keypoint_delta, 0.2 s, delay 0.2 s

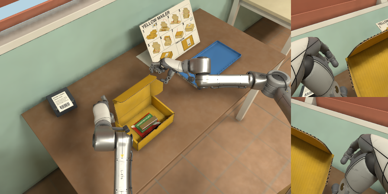R 51 908 827, -60 80 -4, -73 -53 44, 30, tips 14 19 122, 16 83 124, 7 47 81, -11 44 71. L -161 907 631, 9 80 60, 38 53 -76, 29, tips 15 -19 122, 16 -82 123, 7 -47 80, -11 -44 71. Base. Camera 1901, 0 79 61, 100 0 0

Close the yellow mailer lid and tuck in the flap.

R507506482462479543472458524t501501500i500501500m500500500r500500500 L517506492461478541479457529t501500500i500499501m500500500r500500499 B500500500
